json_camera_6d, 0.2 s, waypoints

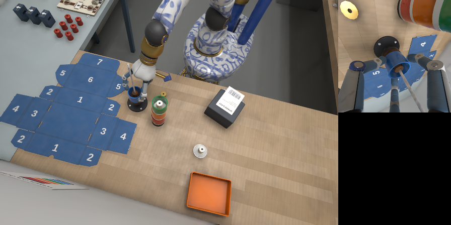R -129 -85 714, -36 63 69, -60 41 -69, 58, tips 0 -30 146, 35 21 147, -35 20 146. Base. Camera 718, 5 -39 -92
{"arm": {"position": [-0.129, -0.085, 0.714], "rotation": [0.712, 0.662, -0.233, -0.602, 0.405, -0.688], "gripper": 0.058, "thumb": [0.000, -0.030, 0.146], "index": [0.035, 0.021, 0.147], "middle": [-0.035, 0.020, 0.146]}, "base": [0.000, 0.000, 0.000]}

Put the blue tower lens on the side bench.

{"arm": {"position": [-0.128, -0.085, 0.714], "rotation": [0.712, 0.662, -0.233, -0.601, 0.405, -0.689], "gripper": 0.039, "thumb": [0.000, -0.025, 0.146], "index": [0.031, 0.017, 0.146], "middle": [-0.030, 0.018, 0.146]}, "base": [0.000, 0.000, 0.000]}
